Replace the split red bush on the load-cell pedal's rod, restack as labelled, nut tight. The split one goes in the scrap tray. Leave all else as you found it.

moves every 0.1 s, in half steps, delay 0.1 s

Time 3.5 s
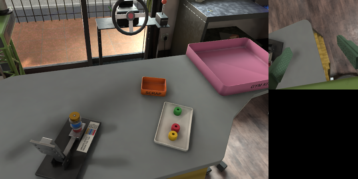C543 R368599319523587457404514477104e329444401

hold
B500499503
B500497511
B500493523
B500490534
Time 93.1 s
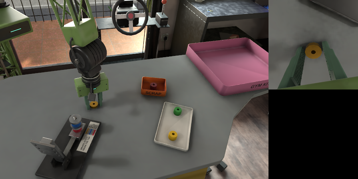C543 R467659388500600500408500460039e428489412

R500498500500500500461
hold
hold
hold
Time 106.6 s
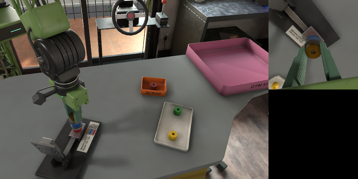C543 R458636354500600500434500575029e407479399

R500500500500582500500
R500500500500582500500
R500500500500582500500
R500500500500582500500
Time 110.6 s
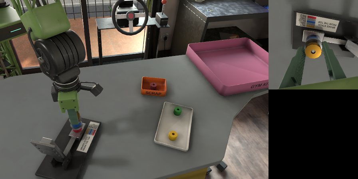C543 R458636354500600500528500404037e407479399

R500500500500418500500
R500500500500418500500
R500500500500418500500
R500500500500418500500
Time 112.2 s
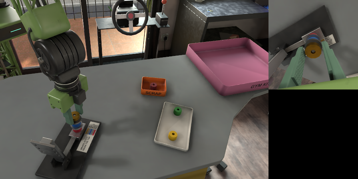C543 R458636354500600500538500593037e407479399

R500500500500418500500
R500500500500418500500
R500500500500418500500
R500500500500418500500
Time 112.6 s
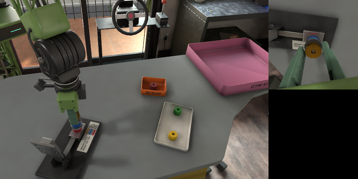C543 R458636354500600500477500597037e407479399

R500500500500420500500
R500500500500420500500
R500500500498418499500
R500500500498418499500
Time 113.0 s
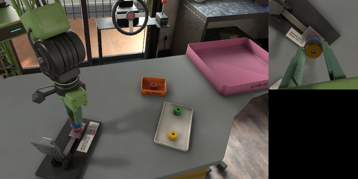C543 R458636354500600500425500566037e407479399

R500500500500418500500
R500500500500418500500
R500500500500418500500
R500500500500418500500
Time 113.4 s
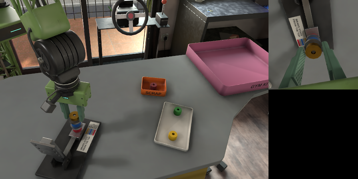C543 R458636354500600500401500511037e407479399

R500502500500418500500
R500500500500418500500
R500498500500424500500
R500500500500452500500
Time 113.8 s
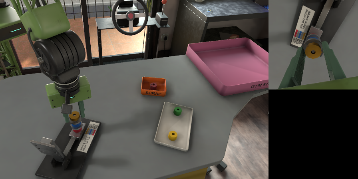C543 R458636354500600500416500446037e407479399

hold
hold
R500500500500500500500
hold
R500500500500500500463
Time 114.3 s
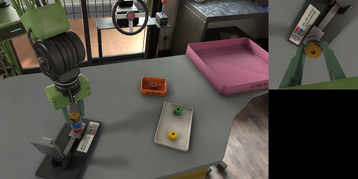C543 R458636354500600500421500439037e407479399

R500500500500502500500
R500500500500510500500
R500500500500538500500
R500500500500566500500
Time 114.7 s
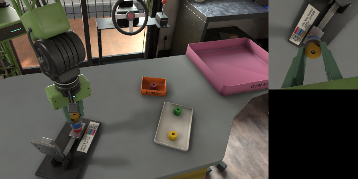C543 R458636354500600500417500445031e407479399

R500500500500580500500
R500500500500582500500
R500500500500582500500
R500500500500582500500
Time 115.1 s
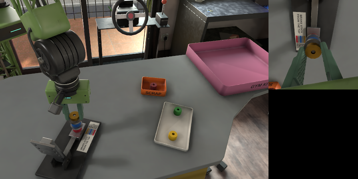C543 R458636354500600500400500500031e407479399

R500500500500582500500
R500500500500582500500
R500500500500582500500
R500500500500582500500
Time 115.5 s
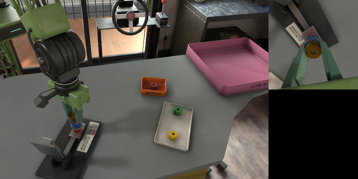C543 R458636354500600500419500558031e407479399

R500500500500582500500
R500500500500582500500
R500500500500582500500
R500500500500582500500
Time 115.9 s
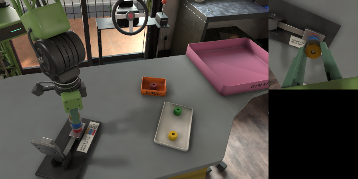C543 R458636354500600500468500595031e407479399

R500500500500582500500
R500500500500582500500
R500500500500582500500
R501500498500582500500
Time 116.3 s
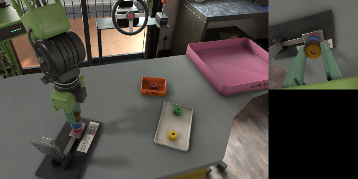C543 R458636354500600500528500596031e407479399

R501500498500582500500
R501500498500582500500
R501500498500582500500
R501500498500582500500
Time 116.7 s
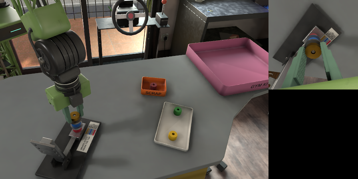C543 R458636354500600500579500562031e407479399

R501500498500582500500
R501500498500582500500
R501500498500582500500
R501500498500582500500
